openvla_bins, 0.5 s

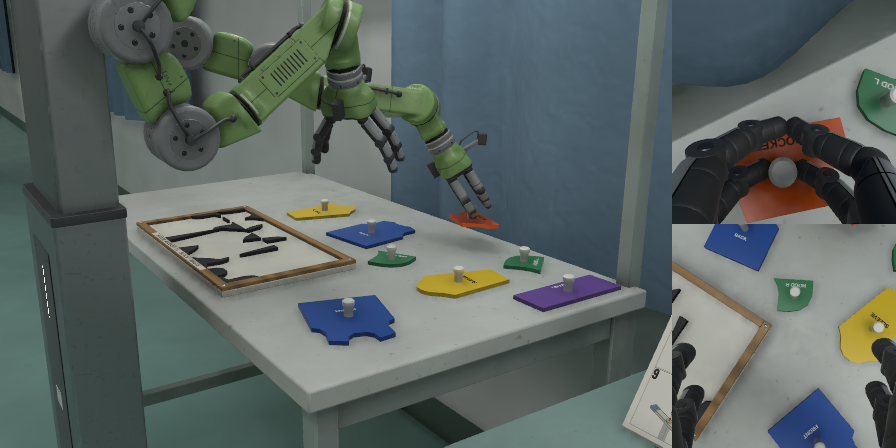R 38 -122 1340, 14 79 60, 91 14 -40, 126, tips 18 -74 147, 18 74 147, -18 74 147, -18 -74 147. L 303 -38 1592, 53 81 25, 4 27 -96, 0, tips 18 8 146, 18 -5 146, -18 -16 146, -18 15 146. Base. Camera 491, -2 -96 -27

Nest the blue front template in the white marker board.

129 128 128 128 128 128 207 128 140 128 128 115 128 128 115 128 128 141 128 128 127 128 128 128 128 0 128 128 128 128 128 128 128 128 128 128 128 128 128 128 128
